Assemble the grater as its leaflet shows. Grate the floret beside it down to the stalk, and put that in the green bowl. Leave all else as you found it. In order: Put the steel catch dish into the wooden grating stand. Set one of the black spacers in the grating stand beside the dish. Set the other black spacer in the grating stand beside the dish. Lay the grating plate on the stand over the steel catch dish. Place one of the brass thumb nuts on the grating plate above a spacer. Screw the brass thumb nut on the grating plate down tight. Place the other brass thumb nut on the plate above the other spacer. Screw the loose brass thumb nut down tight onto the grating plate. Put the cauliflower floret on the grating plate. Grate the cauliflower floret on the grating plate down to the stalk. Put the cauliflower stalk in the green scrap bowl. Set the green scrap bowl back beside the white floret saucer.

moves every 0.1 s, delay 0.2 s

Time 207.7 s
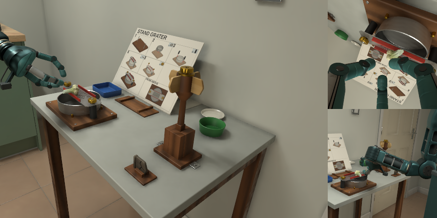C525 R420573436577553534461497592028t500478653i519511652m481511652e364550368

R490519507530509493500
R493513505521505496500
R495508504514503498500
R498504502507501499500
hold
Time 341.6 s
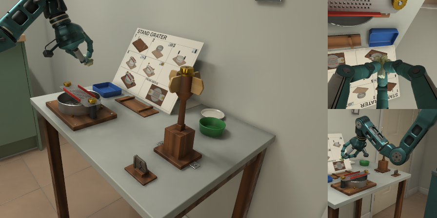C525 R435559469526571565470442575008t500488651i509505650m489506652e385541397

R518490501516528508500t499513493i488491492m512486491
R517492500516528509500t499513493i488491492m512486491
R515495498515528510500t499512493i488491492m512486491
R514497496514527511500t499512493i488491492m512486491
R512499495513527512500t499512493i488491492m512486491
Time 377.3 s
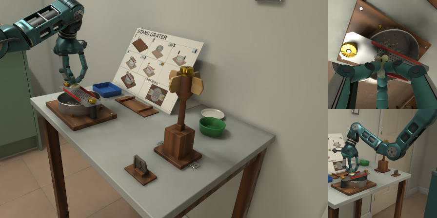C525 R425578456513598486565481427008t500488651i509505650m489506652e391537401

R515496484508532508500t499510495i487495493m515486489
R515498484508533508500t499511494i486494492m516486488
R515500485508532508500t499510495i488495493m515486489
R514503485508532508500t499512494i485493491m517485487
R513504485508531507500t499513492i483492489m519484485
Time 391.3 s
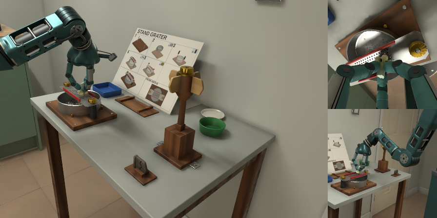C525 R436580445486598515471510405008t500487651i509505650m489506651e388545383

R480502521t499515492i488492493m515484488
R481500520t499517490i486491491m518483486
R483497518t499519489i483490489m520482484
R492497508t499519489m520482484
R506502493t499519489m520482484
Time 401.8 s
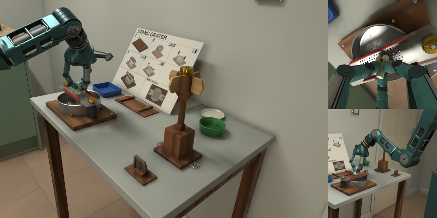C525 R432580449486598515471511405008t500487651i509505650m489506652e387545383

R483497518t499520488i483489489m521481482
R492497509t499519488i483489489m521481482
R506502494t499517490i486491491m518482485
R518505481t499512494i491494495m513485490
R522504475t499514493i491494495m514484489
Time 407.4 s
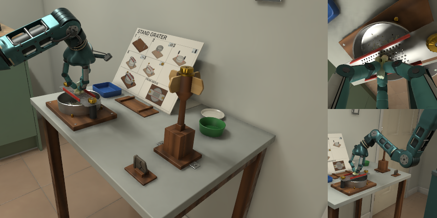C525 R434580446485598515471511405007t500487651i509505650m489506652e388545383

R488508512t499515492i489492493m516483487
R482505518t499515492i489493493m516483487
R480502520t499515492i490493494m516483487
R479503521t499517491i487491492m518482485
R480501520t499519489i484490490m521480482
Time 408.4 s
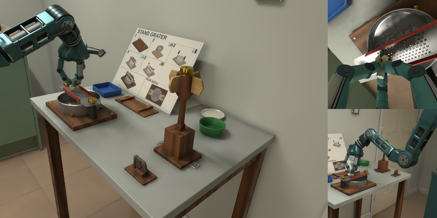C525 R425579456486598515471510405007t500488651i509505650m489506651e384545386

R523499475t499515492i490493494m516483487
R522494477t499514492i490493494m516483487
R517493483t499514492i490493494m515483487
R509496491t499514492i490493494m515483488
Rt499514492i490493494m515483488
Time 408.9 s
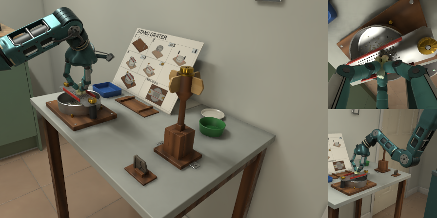C525 R435580445485598515471511405008t500487651i509505650m489506652e388545383

Rt499514492i490493494m515483488
Rt499514492i490493494m515483488
R500498501t499514492i490493494m515484488
R500495500t499514492i490493494m515484488
R500490500499500500500t499514492i491493494m515484488
R500486500497500499500t499514492i491493494m515484488
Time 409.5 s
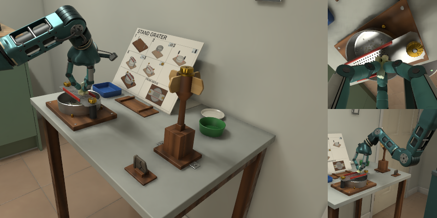C525 R438578443486598515471510405008t500487651i509505650m489506652e389544382

R500482501492499498500t499514492i490493494m515484488
R500481502486498497500t499514492i490493494m515483488
R499481503480498495500t499514492i490493494m515483488
R499483503475497494500t499514492i490493494m515483488
R499485503472497493500t499514492i490493494m515483488
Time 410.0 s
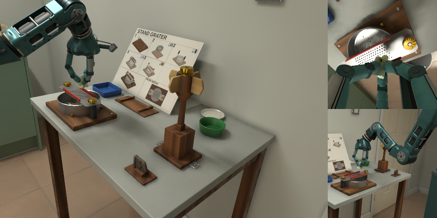C525 R438571443488599505473501404008t500487651i509505650m489506652e392542387

R499487504471497493500t499514492i490493494m515483488
R499489503472497493500t499514492i490493494m515483488
R499490502475497494500t499514492i490493494m515483488
R499492501481498495500t499514492i490493494m515483488
R499495501488498497500t499514492i490493494m515483488
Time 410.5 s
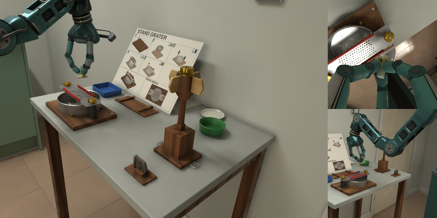C525 R438564443501591458475460412008t500487651i509505650m489506652e396533405

R500497500494499498500t499514492i490493494m515483488
Rt499514492i490493494m515483488
Rt499514492i490493494m515483488
R500500500500500500500t499514492i490493494m515483488
Rt499514492i490493494m515483488
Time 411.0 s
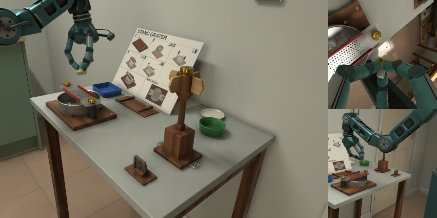C525 R438561443507580441474444421008t500487651i509505650m489506652e395529412

R500502500502500501500t499514492i490493494m515483488
R500504500506501502500t499514492i490493494m515483488
R501508499513502503500t499514492i490493494m515483488
R501512497521502505500t499514492i490493494m515483488
R501517496528503507500t499514492i490493494m515483488
R501522496531503508500t499515492i489492494m516483487
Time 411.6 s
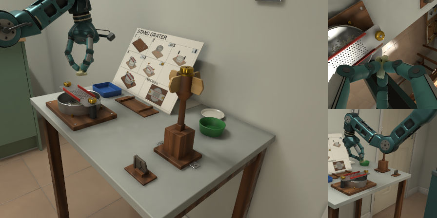C525 R438563443503587451475454415008t500487651i509505650m489506652e396533406

R501525497531503508500t499517490i486491491m518482484
R500526497530503508500t499515492i489492493m516483487
R500523498525503507500t499515492i489493493m516483487
R500517498518503504500t499517490i487491491m518482485
R500510499511502502500t499514492i491494494m514484488
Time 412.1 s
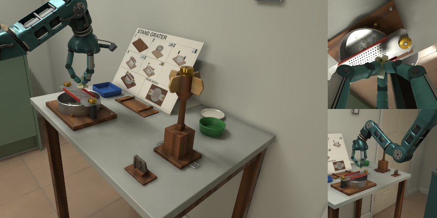C525 R438575443488599502473498404008t500487651i509505650m489506652e391543386

Rt499514493i491494495m514484489
Rt499514492i491494494m514484488
Rt499514492i490493494m515484488
Rt499514492i490493494m515484488
R497503503t499514492i490493494m515484488
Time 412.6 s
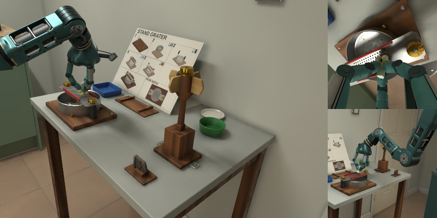C525 R438579443486598515471511405008t500487651i509505650m489506652e389545382

R492507508t499514492i490493494m515484488
R486508514t499514492i490493494m515484488
R483505518t499514492i490493494m515484488
R481502520t499515491i489492493m516483487
R479503521t499518489i486491491m519481484
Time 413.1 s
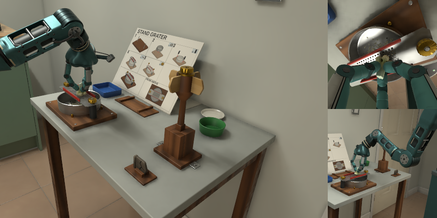C525 R433580448486598515471511405008t500487651i509505650m489506652e387545383

R480502521t499520488i483489489m522480481
R482499518t499522486i480487486m525479478
R493497509t499520488i483489489m522480481
R507499493t499516491i488492493m517482486
R518503480t499516491i489492493m517482486
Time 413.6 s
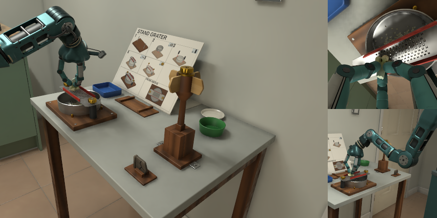C525 R425580457486598515471510405007t500488651i509505650m489506651e384545386

R523503474t499516491i488492493m517482486
R524499475t499515491i488492493m517482486
R523495477t499515491i489492493m516482486
R514496486t499515491i489492493m516483486
R500503499t499515492i489492493m516483487
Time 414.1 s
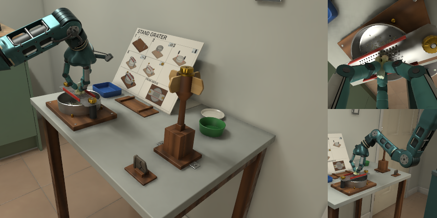C525 R435580446486598515471511405008t500488651i509505650m489506652e388545383

R488507512t499515492i489492493m516483487
R482505518t499515492i488492493m516483487
R480502520t499516490i487491492m518482485
R479503522t499519489i485490490m520481483
R480502521t499521487i482489488m523479480
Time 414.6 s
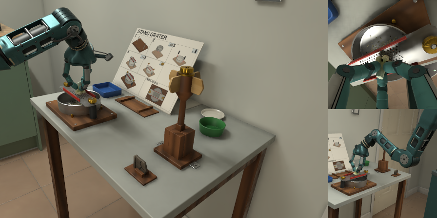C525 R431580450486598515471511405007t500487651i509505650m489506651e386545384

R483499518t499522486i481488486m525479478
R492499508t499522486i481488487m525478478
R507500493t499517490i487491492m519481484
R518503481t499515491i489492493m517482486
R523503475t499516491i489492493m517482486
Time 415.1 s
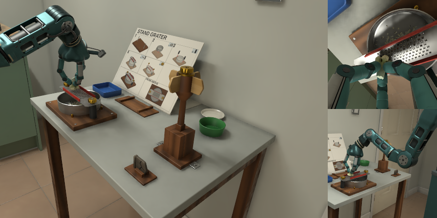C525 R426580455486598515471510405007t500488651i509505650m489506651e385545385

R523499475t499516491i488492493m517482486
R522495477t499516491i488492493m517482486
R514496486t499516491i488492493m517482486
R500503500t499516491i488492493m517482486
R488507512t499515491i488492493m517482486
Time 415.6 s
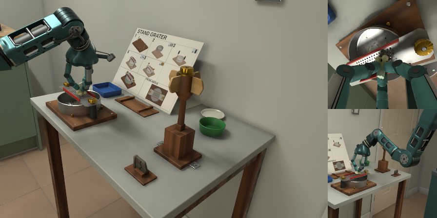C525 R436580445486598515471511405007t500488651i509505650m489506651e388545383

R482505518t499515491i488492493m517482486
R481502520t499515491i489492493m516482486
R479504521t499518490i486491491m519481484
R480502520t499520488i483489489m523480481
R482499518t499523486i480487486m525478478
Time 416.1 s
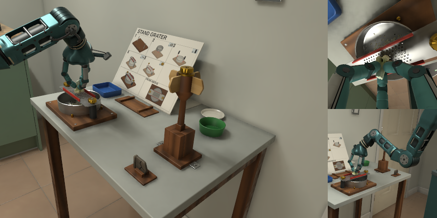C525 R431580451486598515471511405008t500487651i509505650m489506651e386545384

R491499509t499523486i480487486m525478477
R506501494t499520488i483489489m523479481
R518503481t499515492i488492493m517482486
R523503475t499516491i488492493m517482485
R524499475t499516491i488492493m517482486
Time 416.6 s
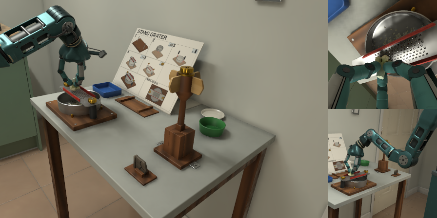C525 R427580454486598515471510405007t500488651i509505650m489506651e384545386

R522495477t499516491i488492493m517482486
R514497486t499516491i489492493m517482486
R501503499t499515491i489492493m517482486
R489507511t499515491i489492493m516483486
R482505518t499515492m516483487
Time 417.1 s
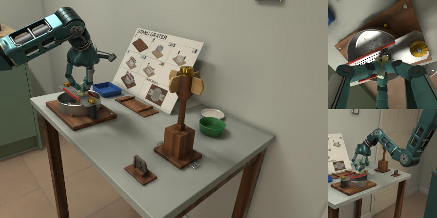C525 R436580445486598515471511405008t500488651i509505650m489506651e388545382

R480502520t499515492i489492494m516483487
R478503522t499518489i486490491m520481483
R479502521t499521487i482489488m523479480
R482499519t499523486i480487486m525478478
R493497509t499520488i483489489m523479481
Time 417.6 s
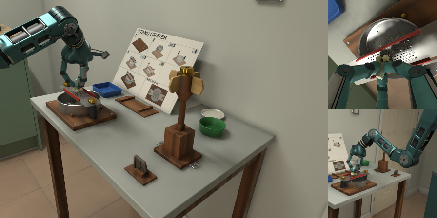C525 R428580453486598515471511405007t500488651i509505650m489506651e385545385

R507500493t499516491i488492493m517482486
R518504479t499516491i489492493m517482486
R523503474t499516491i489492493m517482486
R524498476t499516491i489492493m517482486
R523495477t499516491i487491492m518482485
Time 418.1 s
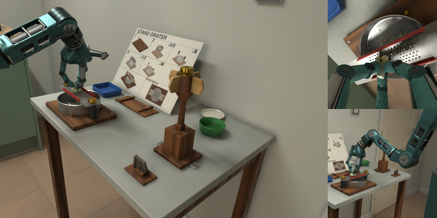C525 R429581451486598515471510405007t500488651i509505650m489506651e385545385

R518496482t499518490i484490490m520481483
R509498490t499520488i482489488m523479481
Rt499515492i489492494m516483487
Rt499514492i490493494m516483487
Rt499514492i490493494m515483487
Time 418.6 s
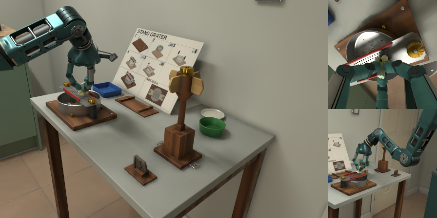C525 R438579443485598515471510405007t500488651i509505650m489506651e389545382

Rt499514492i490493494m515483488
R499501501t499514492i490493494m515483488
R495504506t499514492i490493494m515483488
R489508511t499514493i491493494m515483488
R484507516t499514493i491493494m515483488
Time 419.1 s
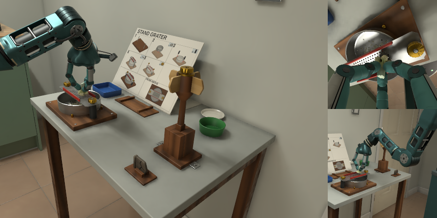C525 R437579443486598515471510405008t500487651i509505651m489506652e389545382

R481503519t499514492i491493494m515483488
R479503521t499516491i488492493m517482486
R480503521t499518489i486490491m520481483
R481501520t499521487i482488488m523479480
R486498515t499521487i482488488m524479479
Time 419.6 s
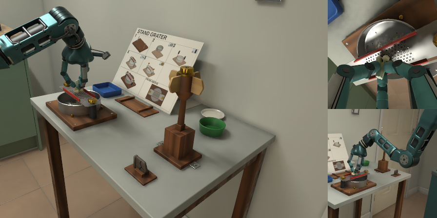C525 R428580453486598515471511405007t500488651i509505649m489506651e385545385

R499499502t499519488i484490489m522480481
R513502486t499515491i489493494m517482486
R521504476t499515491i490493494m516482486
R524501475t499516491i489492494m517482486
R524497476t499516491i489492493m517482486
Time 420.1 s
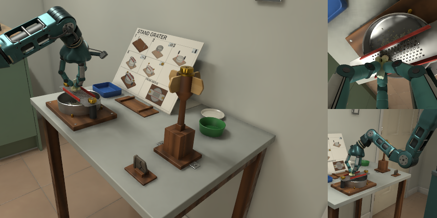C525 R428581453486598515471510405007t500488651i509505650m489506651e385545385

R520496479t499518490i485490490m519481484
R508502491t499519489i483489488m522480482
R495506506t499519489i484489489m521480482
R484507516t499515492i489493493m516483487
R481503519t499514492i490493493m516483487
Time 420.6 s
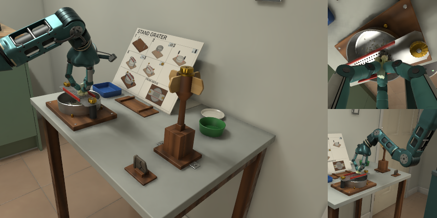C525 R436580445485598515471510405007t500488651i509505650m489506651e388545382

R479503521t499517490i487491492m518481485
R479504522t499520488i483489490m522480481
R480501520t499523486i480487487m525478478
R485498515t499523486i480487487m525478478
R498501502t499523486i481488487m525478478
